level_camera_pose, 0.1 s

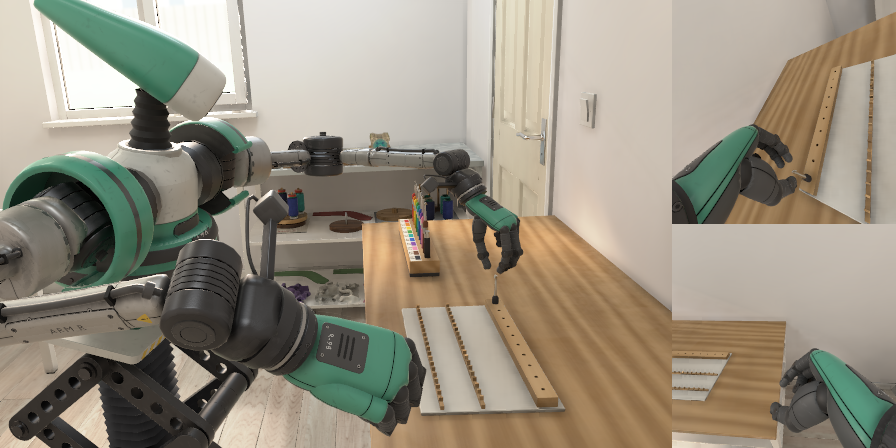R 28 312 500, 16 80 58, 96 1 -27, 13, tips 15 27 124, 15 67 126, 6 44 74, -10 41 66, -21 39 60. L 291 418 1100, 3 100 -2, -69 4 72, 19, tips 15 -30 125, 24 -64 125, 6 -63 125, -10 -40 66, -21 -39 60. Base. Camera 522, -1 28 96, 100 5 0
R507578375516580558596501473013t500500500i500500500m500500500r500500500l500500500 L573604525503600498431504572019t500500500i500500500m500500500r500500500l500500500 B500500500

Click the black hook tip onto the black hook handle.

Ri499500500 L573610525505600497431505573019t500500499l500500499
